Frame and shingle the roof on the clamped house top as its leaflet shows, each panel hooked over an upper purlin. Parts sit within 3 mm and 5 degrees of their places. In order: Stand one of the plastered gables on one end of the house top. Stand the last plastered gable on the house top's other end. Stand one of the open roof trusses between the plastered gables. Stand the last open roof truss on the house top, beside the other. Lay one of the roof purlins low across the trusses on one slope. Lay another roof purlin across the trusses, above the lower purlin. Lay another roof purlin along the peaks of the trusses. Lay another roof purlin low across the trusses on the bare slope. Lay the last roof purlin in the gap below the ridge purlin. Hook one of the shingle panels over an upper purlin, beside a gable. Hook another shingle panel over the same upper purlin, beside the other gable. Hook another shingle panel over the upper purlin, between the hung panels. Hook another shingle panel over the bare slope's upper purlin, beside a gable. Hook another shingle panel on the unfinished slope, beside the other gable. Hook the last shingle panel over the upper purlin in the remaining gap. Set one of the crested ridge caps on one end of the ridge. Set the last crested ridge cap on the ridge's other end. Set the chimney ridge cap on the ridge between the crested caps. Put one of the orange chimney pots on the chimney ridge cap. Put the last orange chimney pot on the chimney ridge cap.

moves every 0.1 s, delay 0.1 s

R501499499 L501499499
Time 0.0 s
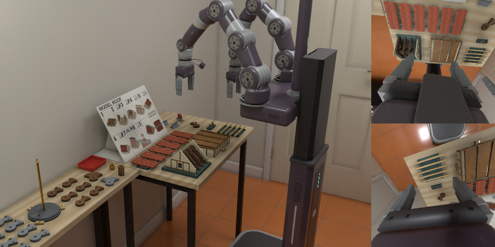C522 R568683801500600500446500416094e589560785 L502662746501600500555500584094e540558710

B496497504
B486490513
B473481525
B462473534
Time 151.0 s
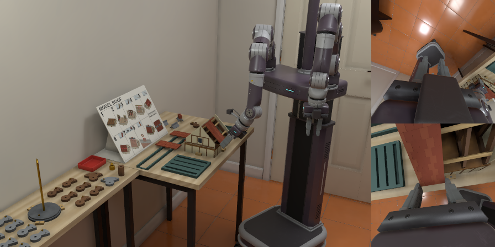C522 R551722729448581527545500589057e586609735 L634678655501600504401501515029e646559685

R496503504
R497503504
R497503504
R496503504
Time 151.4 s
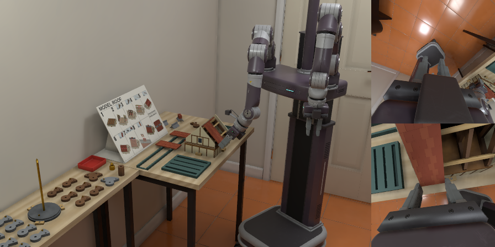C522 R549723730448581527545500589057e585610735 L634678655501600504401501515029e646559685

R496503503499500500500
R496503503
R497503503
R497503502499500499500
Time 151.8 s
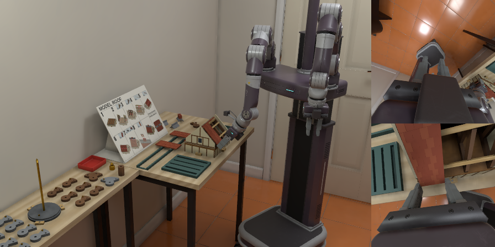C522 R548725731448581526545500589057e584612736 L634678655501600504401501515029e646559685

R497502501
R497501501
R498501501
R499501501
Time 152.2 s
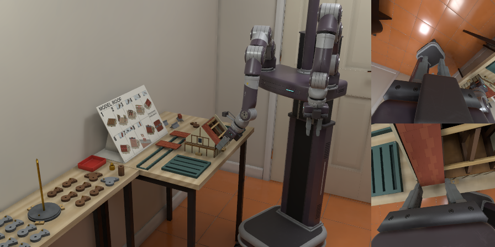C522 R546726731449582526545500589057e582613736 L634678655501600504401501515029e646559685

R500501501
R500501501499500499500
hold
hold
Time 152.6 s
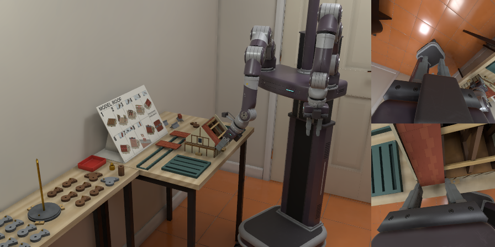C522 R546727731449583525545501589057e582613736 L634678655501600504401501515029e646559685

hold
R501500501500500500510
R501500501500500500509
hold
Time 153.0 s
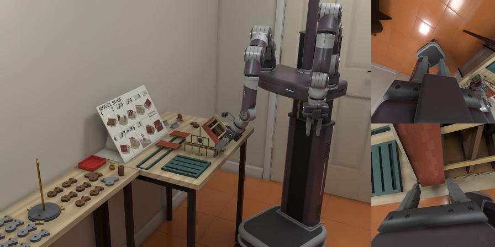C522 R547727731449583525545501589066e582613736 L634678655501600504401501515029e646559685

hold
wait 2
R501497501
R505492498500500499500
R505483496500500498500
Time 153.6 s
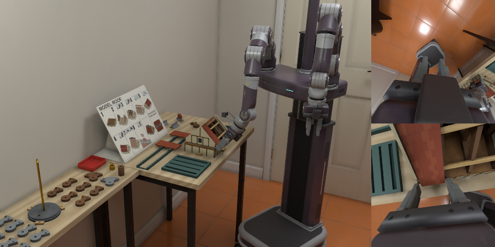C522 R547726731450583525545500589066e583612736 L634678655501600504401501515029e646559685

R500471494500500495500
R491463497499501491500
R478460500499501489500
R468463505499501488500
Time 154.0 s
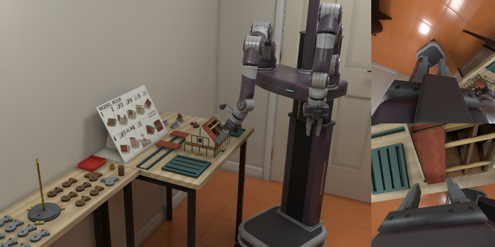C522 R544712728459588524546496589066e577597739 L634678655501600504401501515029e646559685

R462467509499501487500
R459472513498501488500
R457478516497501489500
R455487519496501489500
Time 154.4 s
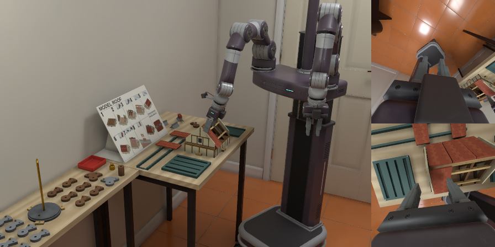C522 R527700733476594522546491589066e563586749 L634678655501600504401501515029e646559685

R455499522495500489500
R457510522494500489500
R460521520493500491500
R464530518492500492500
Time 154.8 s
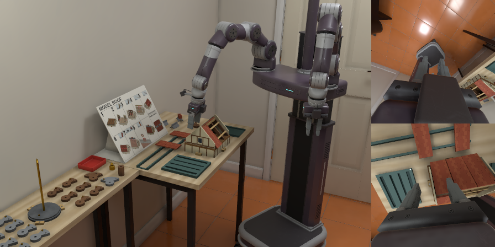C522 R509704741492599514545491589066e547591758 L634678655501600504401501515029e646559685

R469537516492500493500
R475540513492500494500
R482542509492500495500
R489538504493500496500
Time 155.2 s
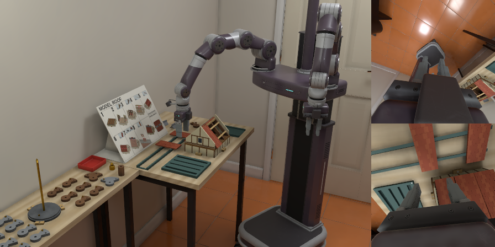C522 R498720746502600503545496589066e536609766 L634678655501600504401501515029e646559685

R496530502495500498500
R500519500497500499500
R501508500
R501502500
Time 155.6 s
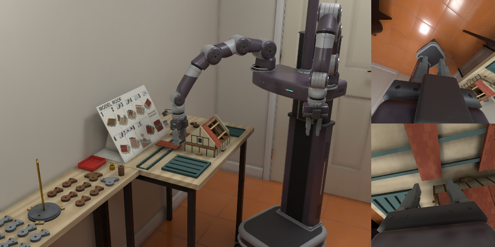C522 R496729746506600498545499589066e534619768 L634678655501600504401501515029e646559685

hold
hold
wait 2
R502499500
hold
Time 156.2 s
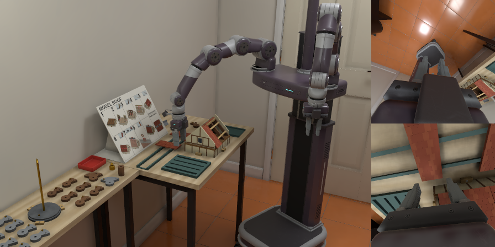C522 R496729746505600498545499589066e534619768 L634678655501600504401501515029e646559685

R501499500
hold
hold
R501508500
R500516500
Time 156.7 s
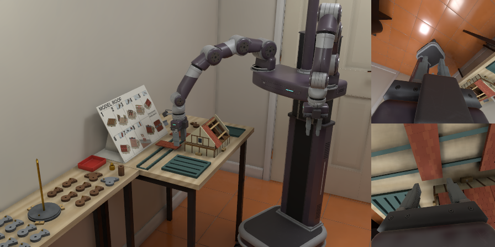C522 R496730746505600498545499589066e534620768 L634678655501600504401501515029e646559685

R501515501
R500509501
R501505501
R501504501
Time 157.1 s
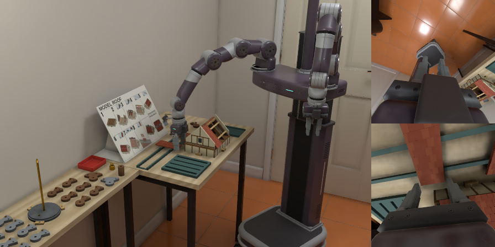C522 R496735746505600498545499589066e534626768 L634678655501600504401501515029e646559685

hold
hold
hold
R501499500499500501460
R501499500500500501460
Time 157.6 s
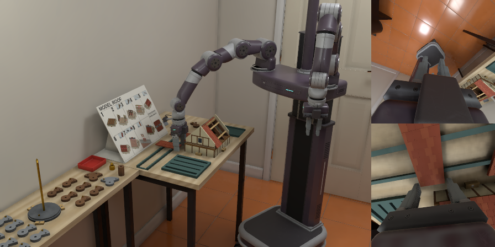C522 R496736746505600498545499589066e534626768 L634678655501600504401501515029e646559685

R501499501500500500460
R501499501500500500490
R501498501500500500490
R501496500500500500490
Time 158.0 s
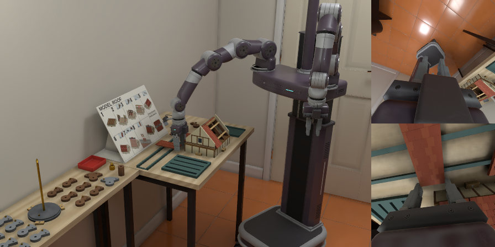C522 R497736746505600498545500589057e534626768 L634678655501600504401501515029e646559685

R500488501
R500477503501501502500
R503464505503501505500
R508454507505502507500
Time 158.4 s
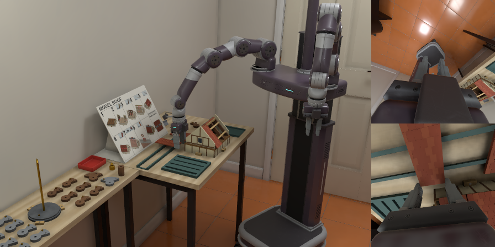C522 R496730746502600499546500589057e535616767 L634678655502600504401501515029e646559685

R515450507507502508500
R522451505508502508500
R528454502508502508500
R533458501508501508500
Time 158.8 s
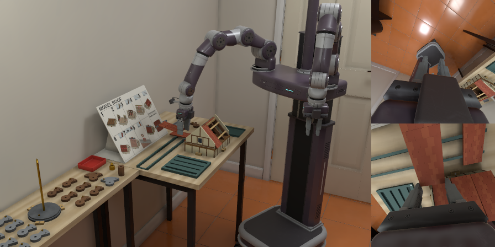C522 R503710748490599507548498588057e543593764 L634678656502600504401501515029e646559685

R538463501508501509500
R541469501508501509500
R544478501508501509500
R547488501508501509500
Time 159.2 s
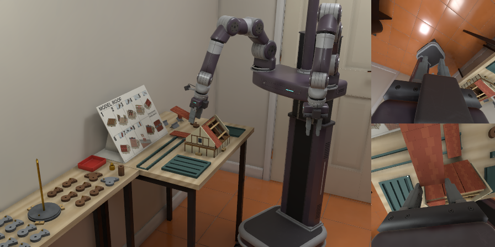C522 R519696749477596518550496587057e559579760 L634678655502600504401501515029e646559685

R548499501508500509500
R548508502507499509500
R547517503506499510500
R545524505506499510500
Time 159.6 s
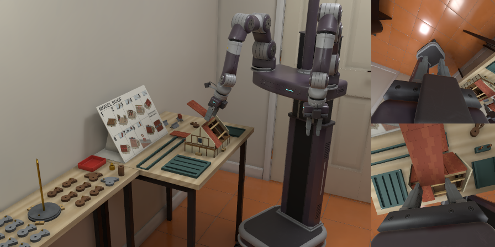C522 R538696749464589527550494586057e575582753 L634678655502600504401501515029e646559685

R543529506505498510500
R540533507503498510500
R534536508502497510500
R528538510501497509500
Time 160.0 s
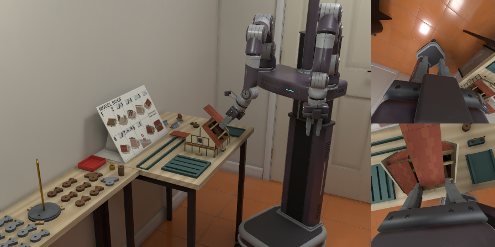C522 R555709751449580532549496587057e590597745 L634678655501600504401501515029e646559685

R521534510500497507500
R513526508499498505500
R506516506
R502507503
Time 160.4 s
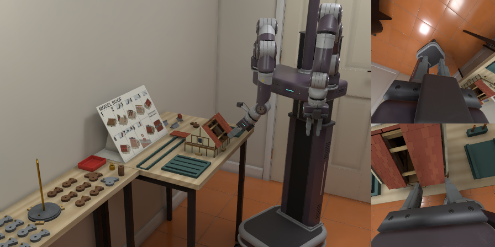C522 R563722755440574531546500589057e598611742 L634678655501600504401501515029e646559685

R500501502500499500500
hold
R500499501500500500500
hold
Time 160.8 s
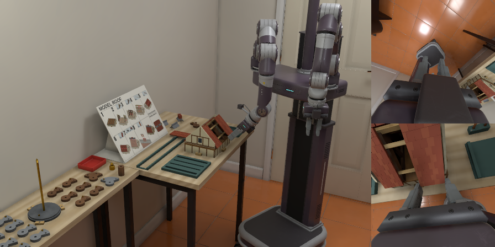C522 R563723755440574530545500589057e598611742 L634678655501600504401501515029e646559685

R500500502
R499501503
R498503504
R497503504500499500500
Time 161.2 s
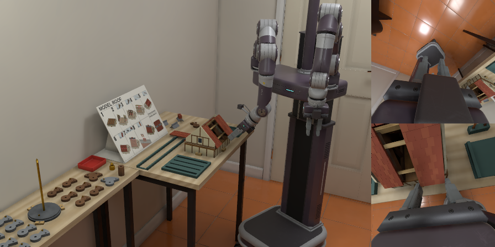C522 R563723755440574530546500589057e597612742 L634678655501600504401501515029e646559685

R497503504
R497503504
R497503504500500500500
R496503503500500499500
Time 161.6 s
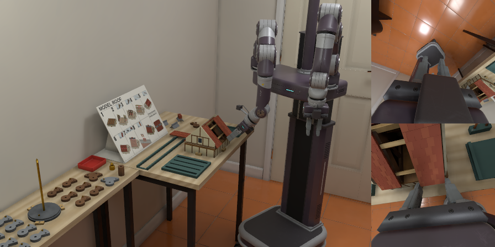C522 R561725756440574530545500589057e596613743 L634678655501600504401501515029e646559685

R497503504
R498503504
R498503504
hold
